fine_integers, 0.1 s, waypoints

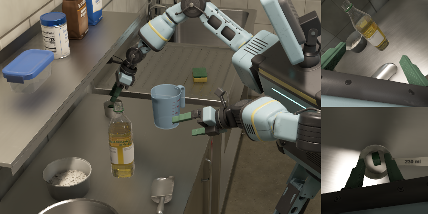R 467 -677 85, 47 -20 -86, -37 -93 1, 39. L 460 -129 224, 55 -73 -41, -70 -13 -70, 110. Camera 1235 1102 1125, -42 -76 -49, -87 50 -3
46668,-67723,8459,28800,-5561,7774,3917,45954,-12882,22432,16236,-20468,16908,11000

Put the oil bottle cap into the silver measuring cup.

43402,-66321,11493,28878,-5443,7769,6508,45943,-12908,22426,16276,-20497,16861,11000
